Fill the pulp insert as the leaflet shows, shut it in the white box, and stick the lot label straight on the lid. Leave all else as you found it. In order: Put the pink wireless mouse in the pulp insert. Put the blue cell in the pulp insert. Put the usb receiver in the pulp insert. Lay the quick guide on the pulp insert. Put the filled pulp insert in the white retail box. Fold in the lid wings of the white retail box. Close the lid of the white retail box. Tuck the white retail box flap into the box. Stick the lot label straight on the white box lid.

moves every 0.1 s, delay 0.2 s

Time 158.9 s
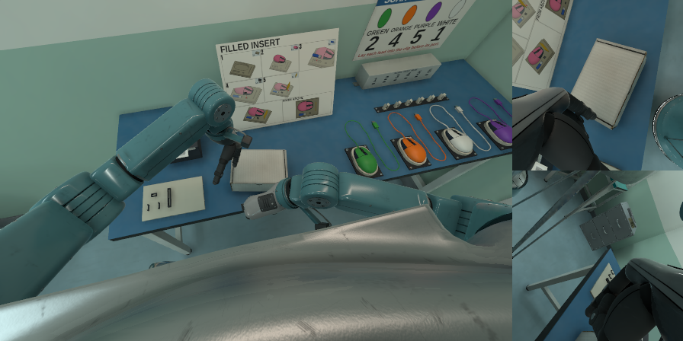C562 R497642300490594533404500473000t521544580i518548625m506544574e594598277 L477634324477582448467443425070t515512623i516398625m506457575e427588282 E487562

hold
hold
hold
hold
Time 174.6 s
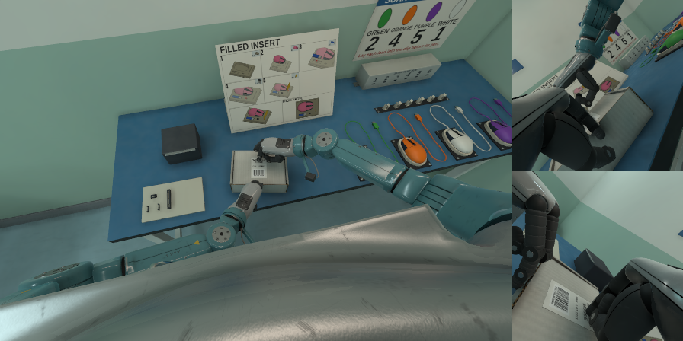C562 R501656345459590512413457525000t521544580i517551625m506544574e586599285 L498662318519587546466550420006t516468625i515438625m506456574e417606250 E487562

R500506490i501495498
R501506489
R501506489
R501506489i501492498
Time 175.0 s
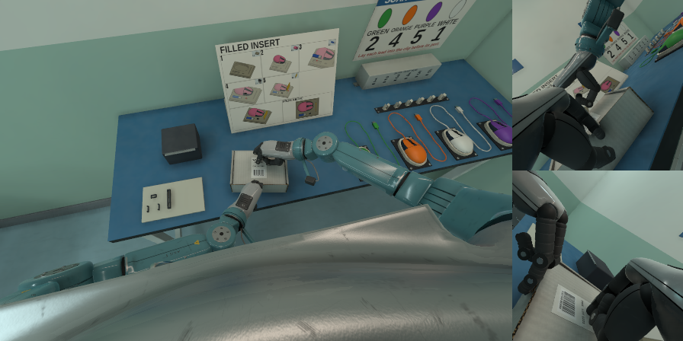C562 R500656342459590512413457525000t521544580i517552626m506544574e587599283 L498662318519587546466550420006t516468625i515438625m506456574e417606250 E487562

R500506489
R501506490i501492497
R501506490i502491497
R501506489i501493498
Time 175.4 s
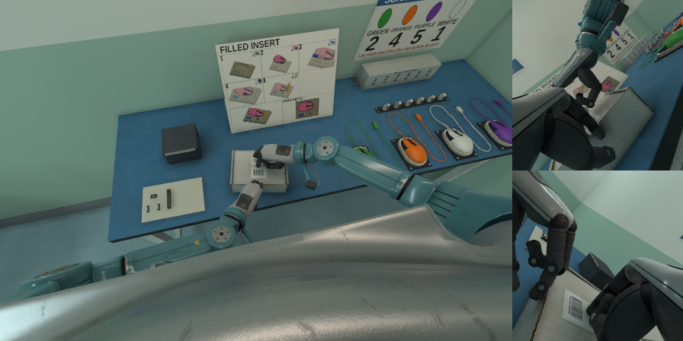C562 R500656340459590512413457525000t521544580i517551625m506544574e588599282 L498662318519587546466550420006t516468625i515438625m506456574e417606250 E487562

R501506489i501494498
R501506490i501493497
R501506490
R501506490i501496498
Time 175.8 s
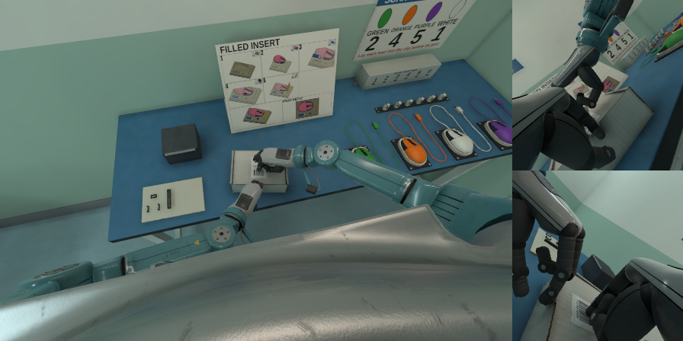C562 R500656337459590512413457525000t521544580i517548625m506544574e590599281 L498662318519587546466550420006t516468625i515438625m506456574e417606250 E487562

R501506490i501494498
R501506491
R501506492i501495498
R501506492i501496499
